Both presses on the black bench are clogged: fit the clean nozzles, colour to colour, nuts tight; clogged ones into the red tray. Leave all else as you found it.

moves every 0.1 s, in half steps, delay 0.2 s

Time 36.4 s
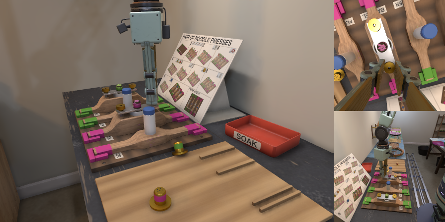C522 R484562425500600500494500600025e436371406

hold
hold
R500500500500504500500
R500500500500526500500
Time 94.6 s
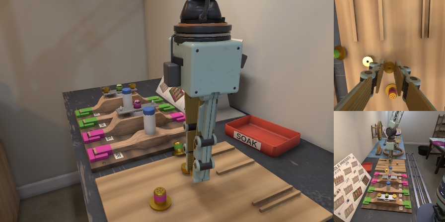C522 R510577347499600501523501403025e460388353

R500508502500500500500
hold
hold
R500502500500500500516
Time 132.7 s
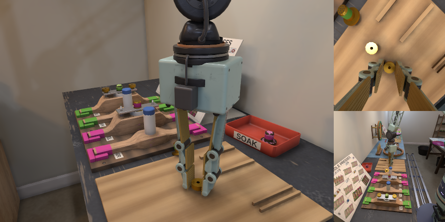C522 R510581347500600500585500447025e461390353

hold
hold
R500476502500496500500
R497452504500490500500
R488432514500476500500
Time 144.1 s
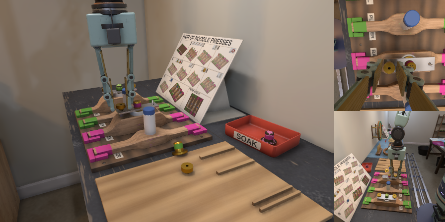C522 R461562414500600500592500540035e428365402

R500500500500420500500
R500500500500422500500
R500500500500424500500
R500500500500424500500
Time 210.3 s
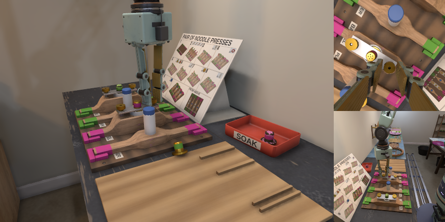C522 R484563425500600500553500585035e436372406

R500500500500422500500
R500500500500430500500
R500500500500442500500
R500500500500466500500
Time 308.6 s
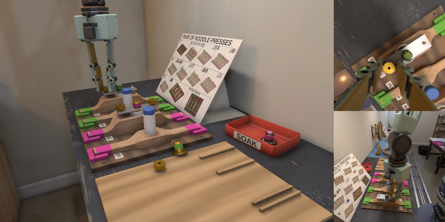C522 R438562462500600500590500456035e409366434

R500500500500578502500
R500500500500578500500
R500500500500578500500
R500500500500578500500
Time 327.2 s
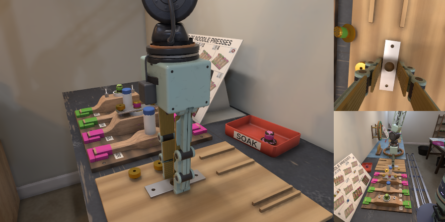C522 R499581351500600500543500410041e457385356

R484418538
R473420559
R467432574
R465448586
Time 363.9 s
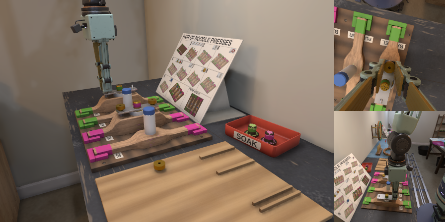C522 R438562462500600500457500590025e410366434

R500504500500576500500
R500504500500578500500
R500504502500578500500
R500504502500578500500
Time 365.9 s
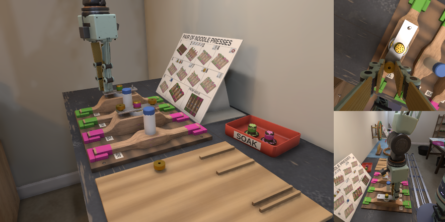C522 R438562462500600500557500418025e410367434

R502502500500580500500
R502502500500578498500
R500502500500578498500
R500502500500578500500
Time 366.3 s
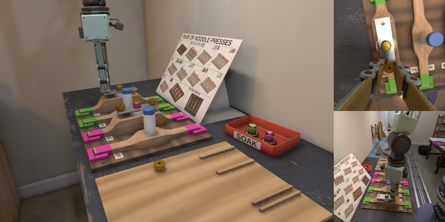C522 R438562462500600500500500400025e410367434

R502502500500578500500
R502502500500578500500
R500502500500578500500
R500502500500578500500
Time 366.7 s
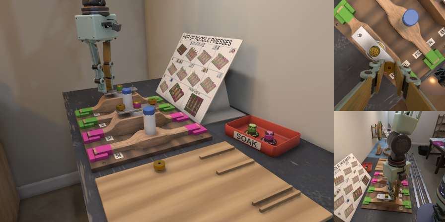C522 R438562462500600500443500418025e410367434

R500502500500578500500
R500502500500578500500
R500502500500578500500
R500502500500578500500
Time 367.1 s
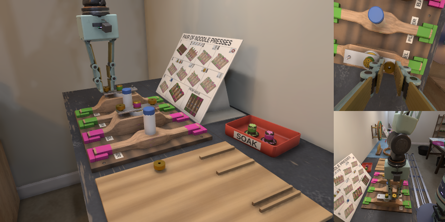C522 R438562462500600500406500465025e410367434

R500502500500574500500
R500502500500566500510
R500502500500544500500
hold
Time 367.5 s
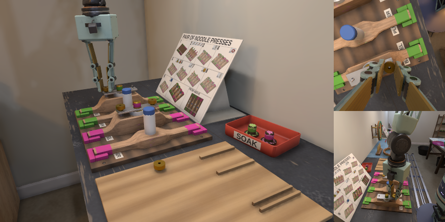C522 R438562462500600500402500520025e410367434

R500502500500502500500
hold
R500500500500480500500
R500500500500454500500
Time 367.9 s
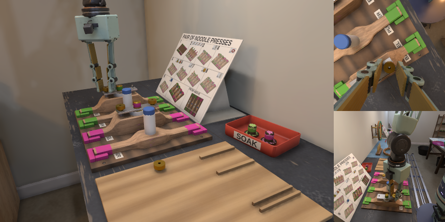C522 R438562462500600500404500528035e410367435

R500500500500436500500
R500500500500428500500
R500500500500424500500
R500500500500422500500
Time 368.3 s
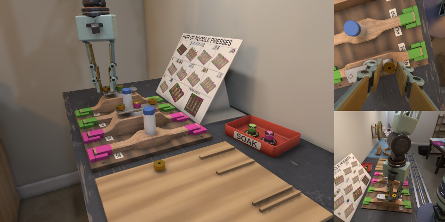C522 R438563462500600500401500484035e410367435

R500500500500422500500
R500500500500424500500
R500500500500422500500
R500500500500420500500
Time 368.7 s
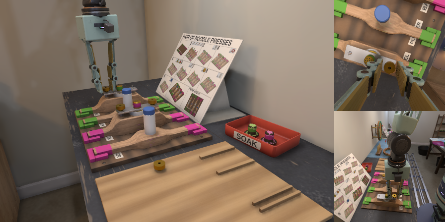C522 R438563462500600500428500431035e410367435

R500500500500420500500
R500500500500422500500
R500500500500424500500
R500500500500424500500
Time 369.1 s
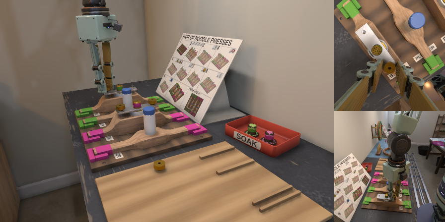C522 R438562462500600500481500402035e410367435

R500500500500422500500
R500500500500422500500
R500500500500424500500
R500500500500424500500
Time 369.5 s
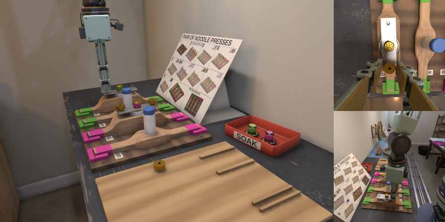C522 R438562462500600500540500408035e410367434

R500498498500422500500
R500498498500422500500
R500500500500422500500
R500502502500420500500
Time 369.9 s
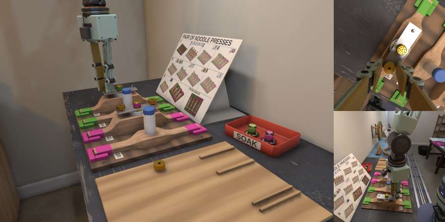C522 R438562462500600500585500447035e410366434

R500500500500422500500
R500500500500424500500
R500500500500424500500
R500500500500422500500
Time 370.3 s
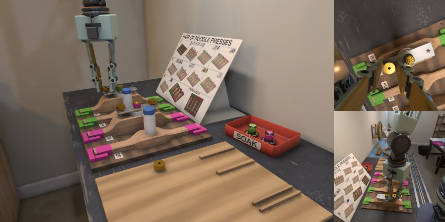C522 R438562462500600500600500505035e410367434

R500498500500422500500
R500500500500424498500
R500500500500424498500
R500500500500422500500
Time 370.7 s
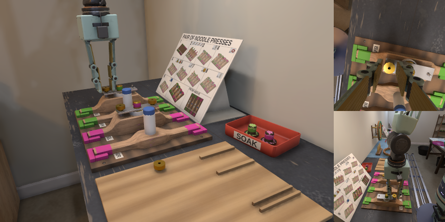C522 R438562462500600500579500561035e410367434

R500500500500420500500
R500500500500420500500
R500500500500422500500
R500500500500424500500
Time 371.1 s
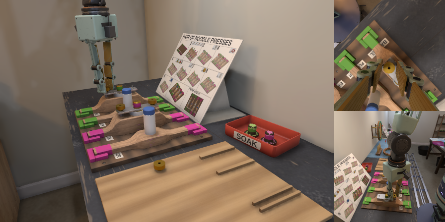C522 R438562462500600500530500596035e410367434

R500500500500424500500
R500500500500426500500
R500500500500432500500
R500500500500450500500
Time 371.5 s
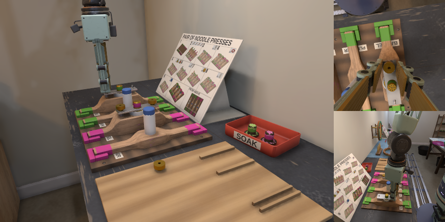C522 R438562462500600500471500596035e410367434

R500500500500476500500
R500500500
hold
R500500500500502500481
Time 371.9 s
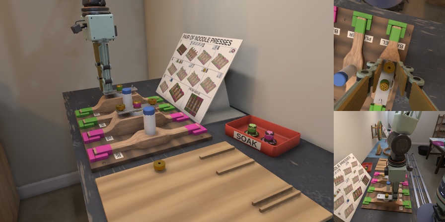C522 R438562462500600500450500586035e410367434

R500500500
hold
hold
hold
hold
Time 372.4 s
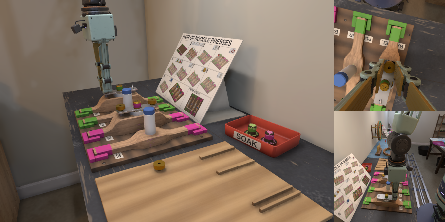C522 R438562462500600500450500587025e410367434

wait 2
R500500500500526500500
R500500500500554500500
R500500500500568500500
R500500500500574500500
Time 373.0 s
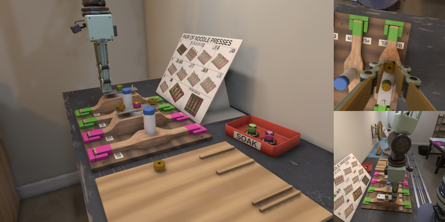C522 R438562462500600500469500595024e410367434

R500498500500576500500
R500498500500578500500
R500498500500578500500
R500498500500576500500
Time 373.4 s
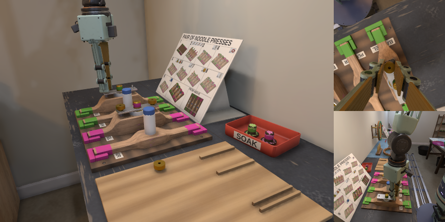C522 R438562462500600500527500596024e410366434

R500498500500578502500
R500498500500580502500
R500500500500580500500
R500500502500578500500
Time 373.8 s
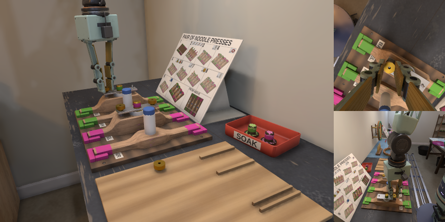C522 R438562462500600500577500564024e410367434

R500498502500578500500
R500498500500578500500
R500500500500576500500
R500500500500576502500
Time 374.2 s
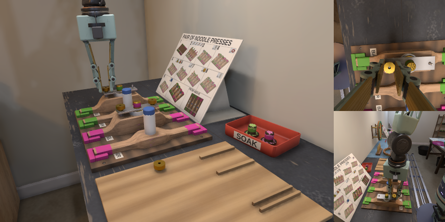C522 R438562462501600500600499508024e410367435

R500498500500578500500
R500498500500580500500
R500498500500580500500
R502498500500578500500
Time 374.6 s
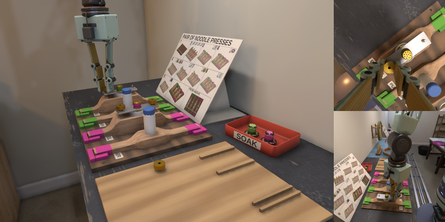C522 R438562462500600500587500450024e410367435

R500498502500578500500
R500500502500576500500
R500498500500576500500
R502498500502578500500
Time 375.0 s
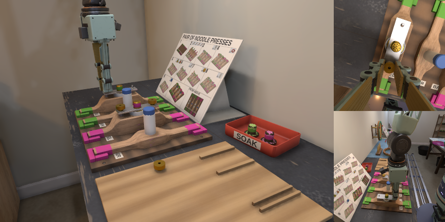C522 R438562462500600499543499410024e410367435

R500498500502578500500
R500500500500578500500
R500498500500580500500
R500498500500578500500
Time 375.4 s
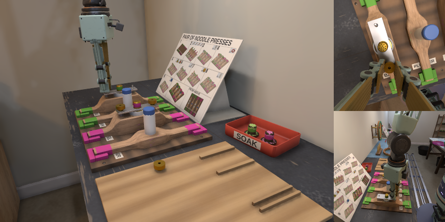C522 R438562462500600500484500401024e410367435

R500498500500578500500
R500498500500578500500
R500498500500576500500
R500498500500576500500
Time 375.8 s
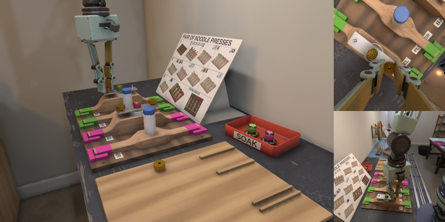C522 R438562462500600500430500429024e410367434

R500498500500578500500
R500498500500578500500
R500498500500576500500
R500498500500572500500
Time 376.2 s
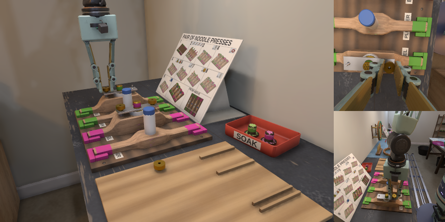C522 R438563462500600500402500481024e410367434

R500498500500564500510
R500498500500542500500
R500498500500516500500
hold
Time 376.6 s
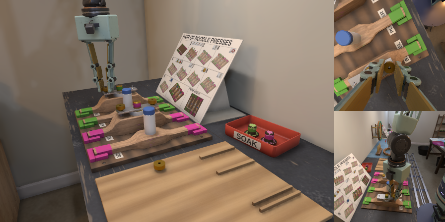C522 R438562462500600500404500527035e410367434

hold
R500500500500480500500
R500500500500456500500
R500500500500436500500
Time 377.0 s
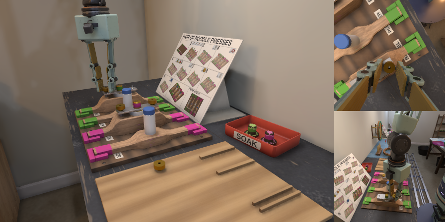C522 R438562462500600500402500522035e410367434

R500500500500426500500
R500500500500424500500
R500500500500424500500
R500500500500422500500
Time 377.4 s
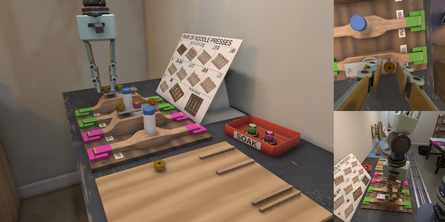C522 R438562462500600500405500469035e410367434

R500500500500422500500
R500500500500422500500
R500500500500422500500
R500500500500422500500
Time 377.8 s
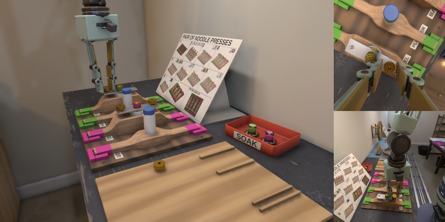C522 R438562462500600500440500420035e410367434

R500500500500422500500
R500500500500422500500
R500500500500422500500
R500500500500424500500
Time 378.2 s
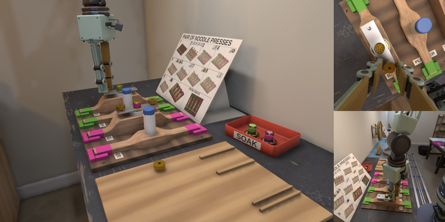C522 R438562462500600500496500400035e410367434

R500500500500424500500
R500500500500424500500
R500500500500422500500
R500500500500422500500
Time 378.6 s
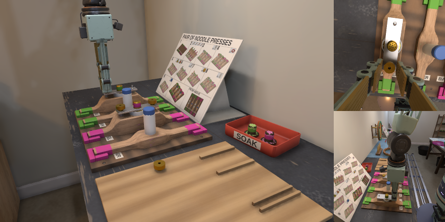C522 R438562462500600500553500415035e410367434

R500500500500422500500
R500500500500420500500
R500500500500422500500
R500500500500422500500
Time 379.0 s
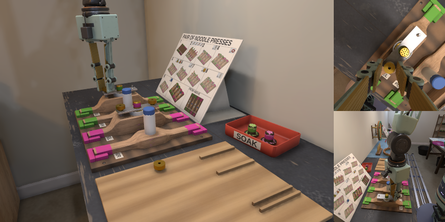C522 R438562462500600500592500461035e410367435

R500500500500422500500
R500500500500424500500
R500500500500424500500
R500500500500424500500
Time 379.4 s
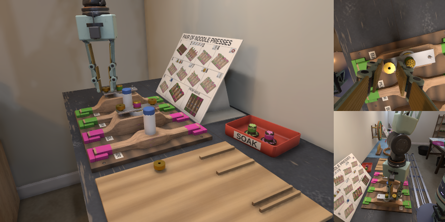C522 R438562462500600500598500520035e410367435

R500500500500424500500
R500500500500422500500
R500500500500422500500
R500500500500422500500
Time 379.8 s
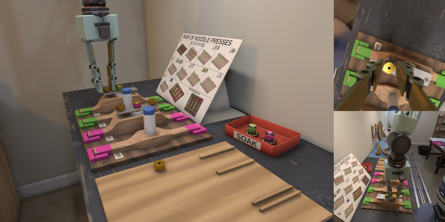C522 R438562462500600500569500572035e410367435

R500500500500420500500
R500500500500422500500
R500500498500424500500
R500500498500424500500
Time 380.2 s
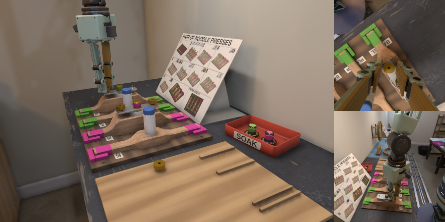C522 R438562462500600500515500599035e410367435

R500500500500426500500
R500500500500432500500
R500500500500448500500
R500500500500476500500
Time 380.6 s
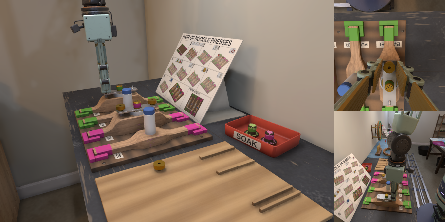C522 R438562462500600500460500592035e410367435

hold
hold
R500500500500500500481
hold
hold
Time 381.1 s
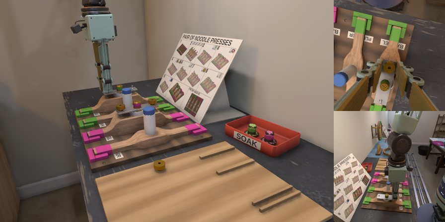C522 R438562462500600500450500587035e410367435

hold
hold
hold
hold
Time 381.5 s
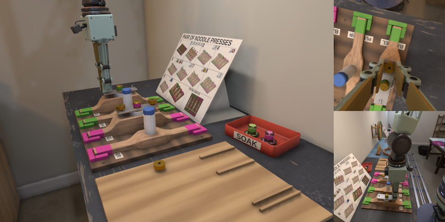C522 R438562462500600500450500587025e410367435

hold
R500500500500528500500
R500500500500554500500
R500500500500568500500
R500500500500574500500
R500500500500576500500
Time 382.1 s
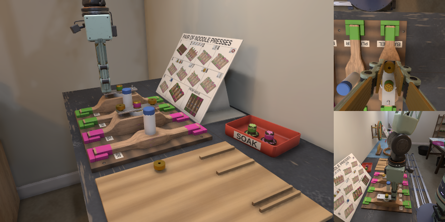C522 R438562462500600500482500598025e410367435

R500500500500578500500
R500500500500578500500
R500500500500576500500
R500500500500578500500
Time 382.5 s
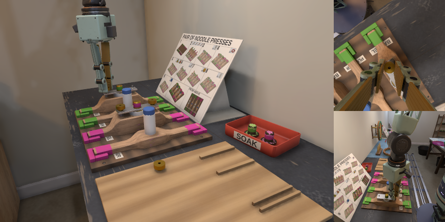C522 R438562462500600500541500591025e410367435

R500500500500580500500
R500500500500580500500
R500500500500578500500
R500500500500578500500
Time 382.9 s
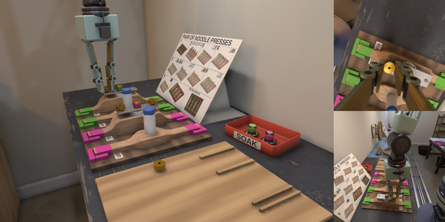C522 R438562462500600500586500551025e410367435

R500500500500578500500
R500500500500576500500
R500500500500576500500
R500500500500578500500
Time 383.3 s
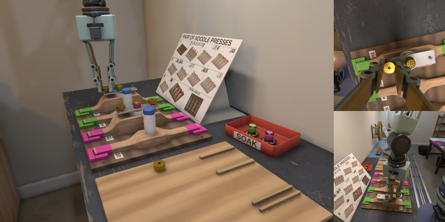C522 R438562462500600500600500494025e410367434

R500500500500580500500
R500500500500580500500
R500500500500578500500
R500500500500576500500
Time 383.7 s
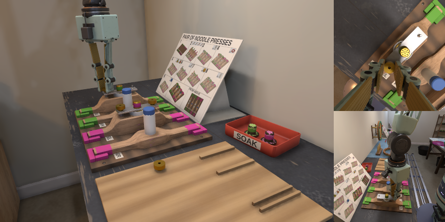C522 R438562462500600500578500437025e410367434

R500500500500578500500
R500500500500578500500
R500500500500576500500
R502500500500576500500
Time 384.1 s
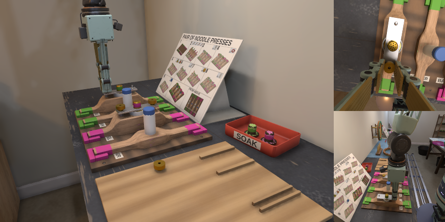C522 R438562462500600500529500404025e410367434

R502500500500578500500
R500500500500580500500
R500500502500580500500
R500500500500578500500
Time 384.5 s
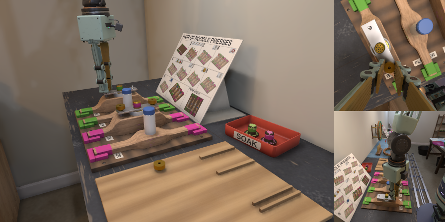C522 R438563462500600500469500405025e410367434

R500500500500576500500
R500500500500578500500
R500500500500578500500
R500500500500576500500
